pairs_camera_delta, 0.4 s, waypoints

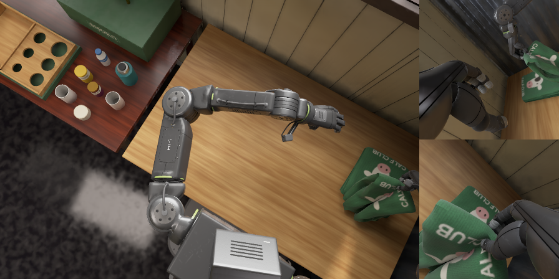R 640 160 1030, -21 50 84, 47 -70 54, 1, tips 11 36 102, 17 49 105, 4 49 105, -10 45 103, -23 46 92. L 347 -34 918, 37 21 91, -92 -5 38, 49, tips 13 -9 105, 18 -70 105, 3 -70 105, -11 -71 102, -24 -73 92. Base. Camera 1248, 0 -18 -98

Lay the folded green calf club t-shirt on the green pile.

R: position x=+54 y=-71 z=+111 rotation rx=+0.4 ry=+0.6 rz=+0.0 grip=-1 thumb thumb_x=+3 thumb_y=+15 thumb_z=-7 index index_x=+0 index_y=-9 index_z=-4 middle middle_x=+0 middle_y=-5 middle_z=-2 ring ring_x=+0 ring_y=+0 ring_z=+0 | L: position x=+0 y=+0 z=+0 rotation rx=+0.1 ry=+0.0 rz=+0.0 grip=+1 thumb thumb_x=+0 thumb_y=+0 thumb_z=+0 index index_x=+0 index_y=+0 index_z=+0 middle middle_x=+0 middle_y=+0 middle_z=+0 ring ring_x=+0 ring_y=+1 ring_z=+0 little little_x=+0 little_y=+0 little_z=+0 | base forward=+0 left=+0 turn_left=+0.0
